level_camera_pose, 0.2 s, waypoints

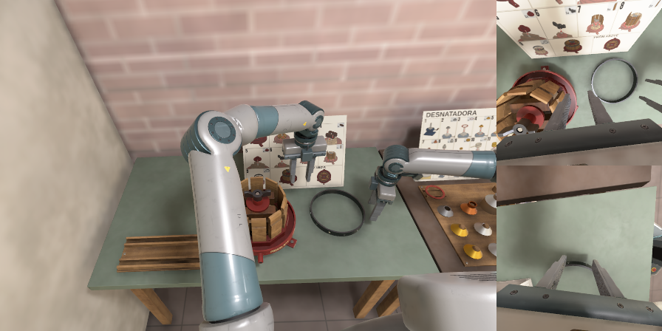R 421 864 599, 0 100 0, -25 0 -97, 64. L 146 721 639, 0 100 -1, 100 0 9, 43. Base. Camera 925, -3 71 70, 100 5 0
R605716400500600500475500403064 L537680410500600499600500509043 B500500500

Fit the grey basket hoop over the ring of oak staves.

R605716400500600500474500403064 L545697413500600500558500582043
